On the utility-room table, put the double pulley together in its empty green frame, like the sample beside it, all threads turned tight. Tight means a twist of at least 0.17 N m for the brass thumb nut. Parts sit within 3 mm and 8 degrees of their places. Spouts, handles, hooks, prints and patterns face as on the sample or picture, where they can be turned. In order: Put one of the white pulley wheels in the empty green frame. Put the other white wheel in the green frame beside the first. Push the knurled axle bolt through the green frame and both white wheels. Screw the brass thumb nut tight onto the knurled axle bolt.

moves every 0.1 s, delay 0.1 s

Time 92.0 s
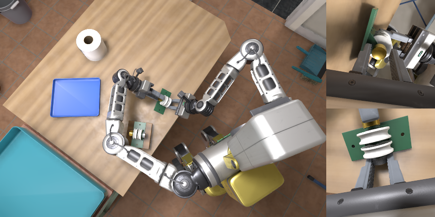C578 R511754306437573525537501593024e591693345 L501744310579554470554416489024e457706255

L501500500536525486500
L501500500540527485500
L500500500541528485500
L500500500541528485500
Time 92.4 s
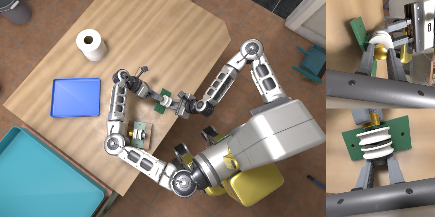C578 R512754306436573525537501593024e591693345 L501744310579554470522430432024e457710254

L500500500542528485500e501508499
L500500500542528485500
L500500500489493504500
hold
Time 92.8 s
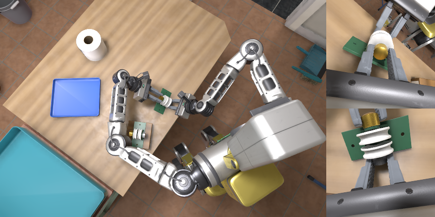C578 R512754306437573525537500593024e590693345 L501744310579554470482473405025e458714254

hold
hold
hold
L500500500501500500500
L500500500503501499500
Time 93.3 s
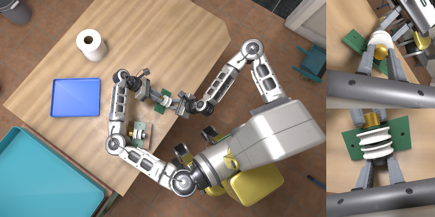C578 R512754306436573524536501593023e591693345 L501744310579554470499452412024e458713255

L500500501507504497500
L500500501511508496500
L500500500512508496500
L500500500511507496500
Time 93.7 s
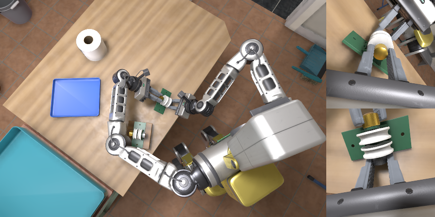C578 R512754306437573525537500593024e590693345 L501744310579553470492460409024e458714255

L500500500508505497500
hold
hold
L500500500501501500513
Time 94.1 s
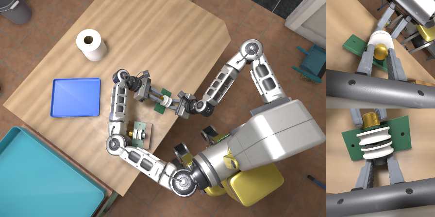C578 R512754306437573525537500593024e590693345 L501744310579554470486468406024e458714254

hold
hold
hold
hold
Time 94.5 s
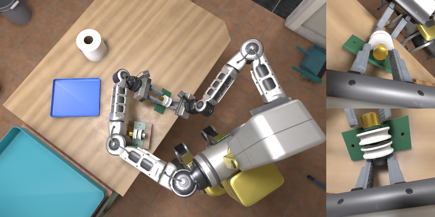C578 R512754306437573525537501593024e591693345 L501744310579554470485469406037e458714255

hold
L494496502
L487491504
R500500501500497499500 L483488506
R500500502500493499500 L483488507
R500500503499491498500 L485489506
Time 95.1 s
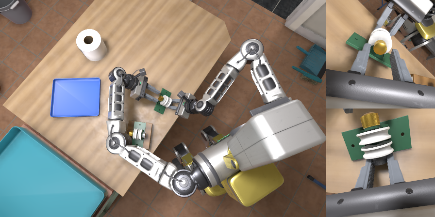C578 R512754306437574524536501593024e591693345 L496741312579554470485469406037e459712256

R501500503499490497500 L488492504
R500500504500489497500 L493496502e501493503
R500500504500488497500 L498499501
R500500504500487496500
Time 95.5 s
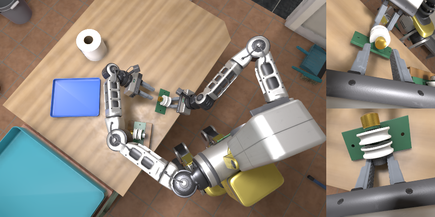C578 R512754307437577513521501598024e596689347 L491737314579554470485469406037e460709259

R500500504500486496500e508483500
R500500505500485496500e504481497
R499500505501484496500
R499500505501483495500
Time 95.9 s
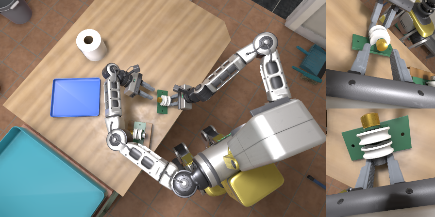C578 R512754309441581499500501600024e599682347 L491737314579554470485469406037e460709259

R498500505501483495500
R497500505502482496500
R497500504502481496500
R498500504503481495500
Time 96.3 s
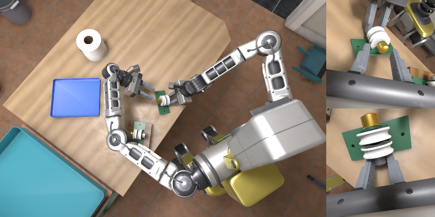C578 R511753311449585486474501596024e599677345 L491737314579554470485469406037e460709259

R498500504503481495500
R497500504503480496500
R496500503504480496500
R496500503504481496500
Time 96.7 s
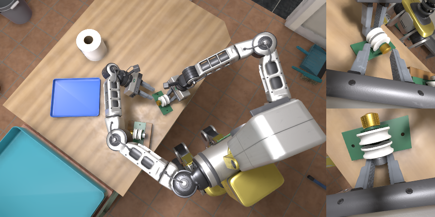C578 R510753313462589476447501585024e597682346 L491737314579554470485469406037e460709259

R496500503504481497500
R495500502504481497500
R495500502505481497500
R496500502505482498500
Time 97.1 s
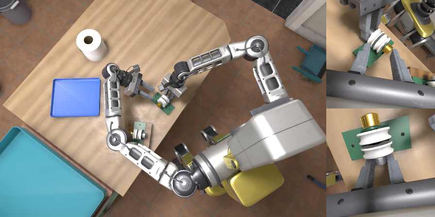C578 R508753314476593472425501566024e590685344 L491737314579554470485469406037e460709259

R496501502505483498500
R496501501505483499500
R496501500505483499500
R496501501505484499500
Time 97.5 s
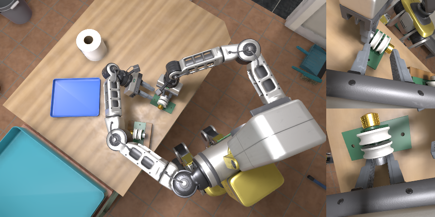C578 R507753314487596473410500544023e583686341 L491737314579554470485469406037e460709259

R496501501504485500500
R497501501504486500500
R497501501504487500500
R497501500504489500500
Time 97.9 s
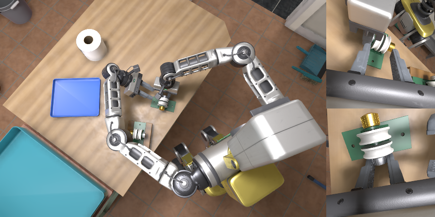C578 R505753314495597477403500522023e578687338 L491737314579554470485469406037e460709259

R497501500503490501500
R498501500502491501500
R498501500502492501500
hold
